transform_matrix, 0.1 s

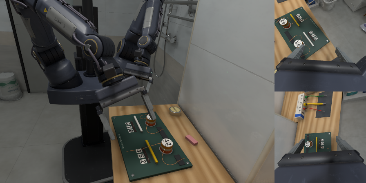R 629 22 146, 54 28 -79, 2 -95 -32, 110. L 384 109 102, 43 -43 -79, -70 -71 0, 110. Camera 974 -121 438, -82 35 -45, 36 93 7
right matrix: 0.839 0.023 0.544 0.629 -0.155 -0.948 0.279 0.022 0.522 -0.319 -0.791 0.146; gripper: 0.110
left matrix: 0.561 -0.705 0.435 0.384 -0.557 -0.710 -0.431 0.109 0.612 -0.001 -0.791 0.102; gripper: 0.110

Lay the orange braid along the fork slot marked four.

done
